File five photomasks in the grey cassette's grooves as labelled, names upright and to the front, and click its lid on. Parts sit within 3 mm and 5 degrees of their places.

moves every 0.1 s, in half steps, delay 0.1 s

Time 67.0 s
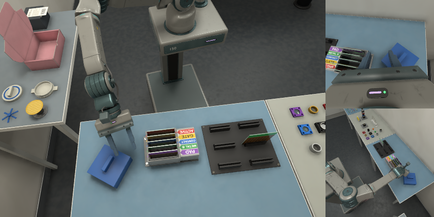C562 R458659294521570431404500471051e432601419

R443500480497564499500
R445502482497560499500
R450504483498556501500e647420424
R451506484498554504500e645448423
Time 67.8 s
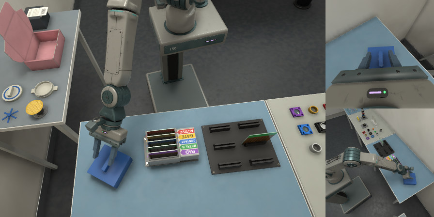C562 R440664289472568433408501540051e476573397

R497526499e486518493
R500512500e493508497
hold
hold
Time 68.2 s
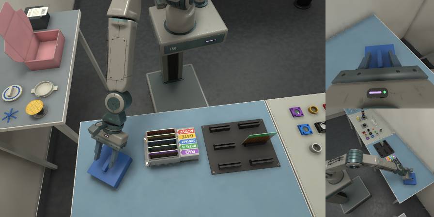C562 R439670288469568434410501543051e474577395

hold
R502510499
R503520498
R502530499
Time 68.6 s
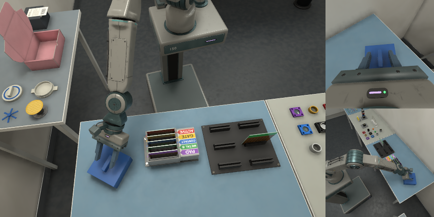C562 R440671288469568434410501543051e474577394

R502532499
R500530500
R500522500
R500514500
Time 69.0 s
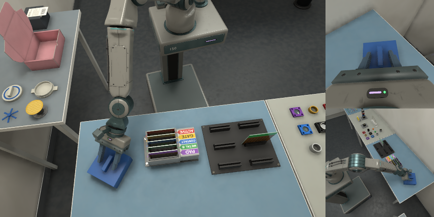C562 R440678288469568434410501543051e470582393

hold
hold
R503498501500498500460
R501498502500498500460
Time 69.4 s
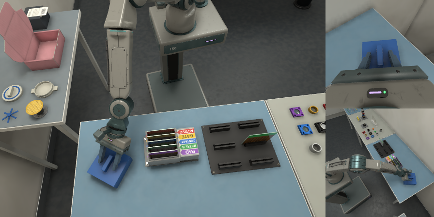C562 R440679288469568434410501543051e469583393

R500500500500500500464
hold
hold
hold
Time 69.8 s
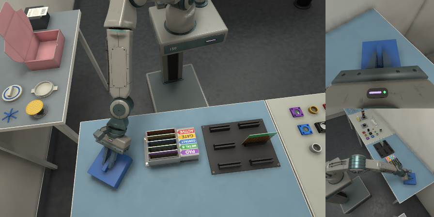C562 R440679288469568434410501543015e469583393

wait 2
R500484500
R501464502
R505432504500504500500
R512408507500508500500e558440515
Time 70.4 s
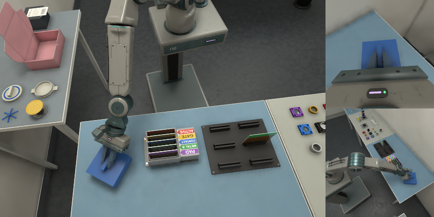C562 R440674288469568434410501543015e471580394

R527396508500516500500
R543404517502526499500
R562422524502538499500
R579438529500548500500
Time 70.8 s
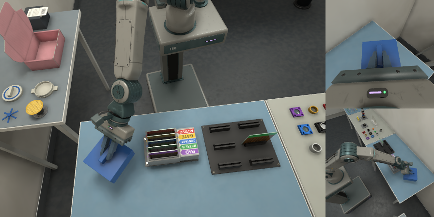C562 R446654291460568439417501555015e481568399

R591458533500556500500
R596476537500560500500
R600490539500562500500
R603498540501562502500
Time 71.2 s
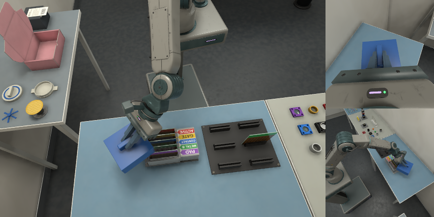C562 R465646298440569459445502583015e497562399

R599502537501560502500
R588508535500554500500
R563514526498538501500
R539516515498524501500
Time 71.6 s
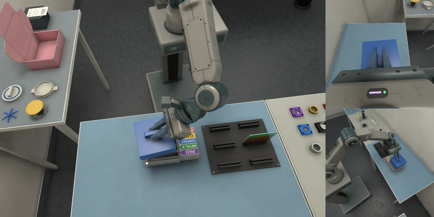C562 R485647305429569486481501598015e510568392

R516512506
R504506502500504500500
hold
hold
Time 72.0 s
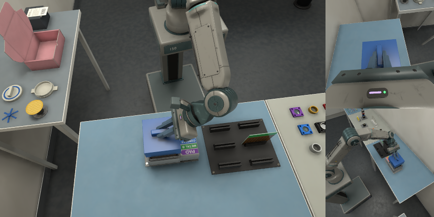C562 R488649307428569491489501599015e514571389

hold
R501510497
R499524496501500502500
R499540496
R499548498
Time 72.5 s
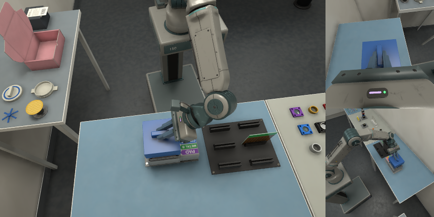C562 R488653306428569491489501599015e514572388

R500544500500498500500
R500534500
R501526502
R498522501
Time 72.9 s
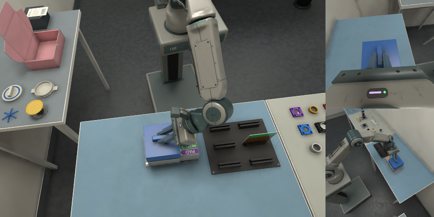C562 R488660306428568491488501599015e514576385

R497518499
R494518499
R493524497
R492530498
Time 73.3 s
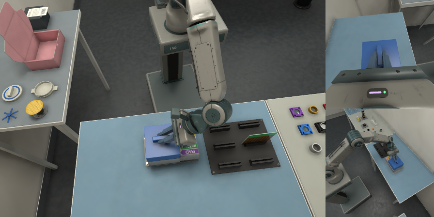C562 R488663306428568491488501599015e514577385

hold
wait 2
R493520497
R497514499
R500506500
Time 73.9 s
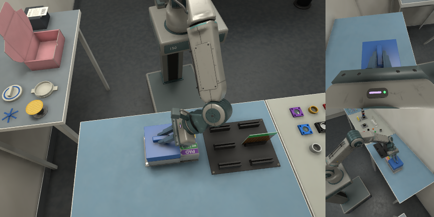C562 R488663306428568490488501599015e515578385

R503498501
hold
hold
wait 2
R503496501500500500535
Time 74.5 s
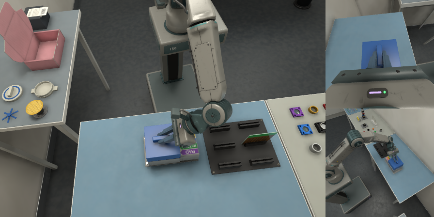C562 R488663306428568490488501599015e515577385

hold
hold
R498502501
R497500499
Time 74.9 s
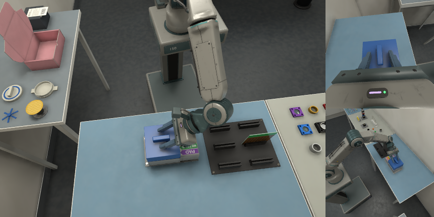C562 R489662306428568490488501599050e515577385

R498484501
R503466501
R511448502
R523436502
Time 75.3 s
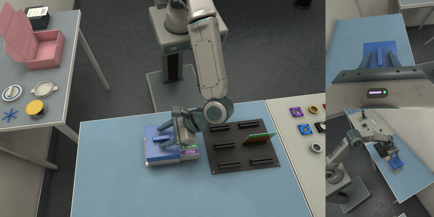C562 R488659306428568490488501599050e515575386

R537428505
R545430506
R539444505
R529462504
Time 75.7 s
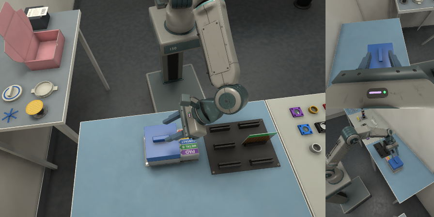C562 R495645307428568490488501599050e517570391

R514482503
R504494499
hold
hold
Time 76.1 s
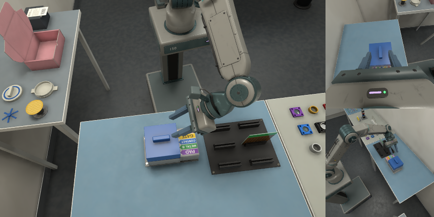C562 R499640308428568490488501599050e519568392

hold
hold
R500500500
hold
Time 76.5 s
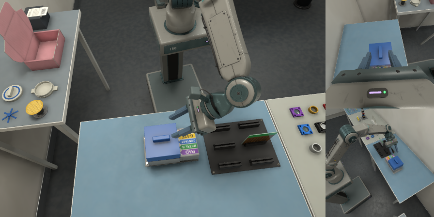C562 R499640308428568490488501599050e519568392

hold
hold
hold
hold
